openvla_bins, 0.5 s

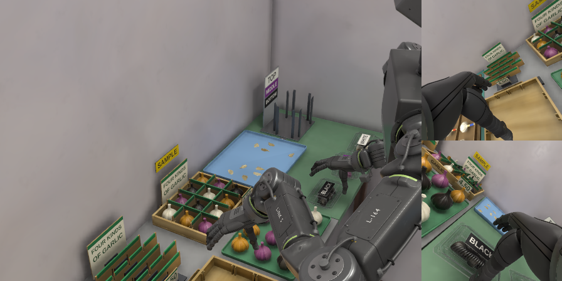R 358 129 1654, -22 74 63, -82 -49 29, 81, tips 13 -16 101, 18 94 101, 3 94 103, -10 95 100, -24 93 82. L 52 233 1229, 3 86 52, 98 9 -20, 81, tips 13 10 103, 18 -89 104, 3 -90 105, -11 -90 102, -24 -88 86. Base. Camera 1033, -3 -86 -52

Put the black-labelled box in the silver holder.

128 150 140 127 127 129 255 128 134 130 128 122 131 128 123 130 128 122 131 128 123 131 128 128 128 128 128 128 255 128 128 128 128 128 128 128 128 128 128 128 128 128 128 128 128 128 128
